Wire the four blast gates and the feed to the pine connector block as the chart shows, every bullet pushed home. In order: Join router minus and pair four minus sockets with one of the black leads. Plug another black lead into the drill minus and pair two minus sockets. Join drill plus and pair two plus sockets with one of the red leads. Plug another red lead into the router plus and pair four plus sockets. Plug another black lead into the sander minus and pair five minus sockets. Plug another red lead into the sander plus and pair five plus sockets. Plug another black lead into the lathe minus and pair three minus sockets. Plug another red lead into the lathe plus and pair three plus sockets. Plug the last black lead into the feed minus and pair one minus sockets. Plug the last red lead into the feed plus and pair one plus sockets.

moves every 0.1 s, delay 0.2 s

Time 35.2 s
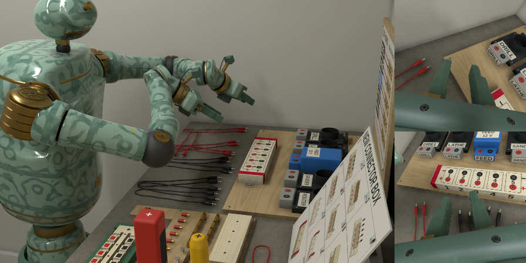C520 R517619602581557510512500401028e475615530 L542620649565558549560501420029e477600686

L498500500
hold
hold
hold
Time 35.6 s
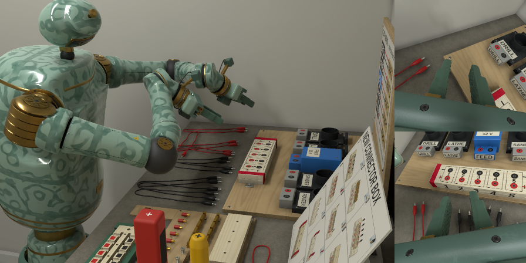C520 R517620602582557510512500401028e475617531 L542620649566557549560500420029e477601687

hold
L499486500
L500475500
L500480500
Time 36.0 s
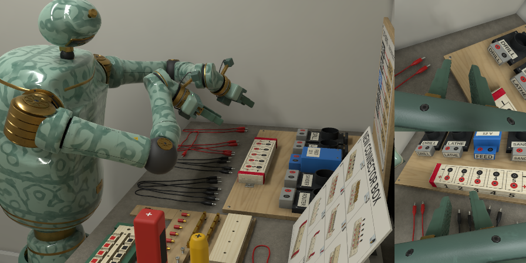C520 R517620602581557510512500401028e475617531 L542619649566557549560500420029e477600687

L500492500
hold
hold
hold
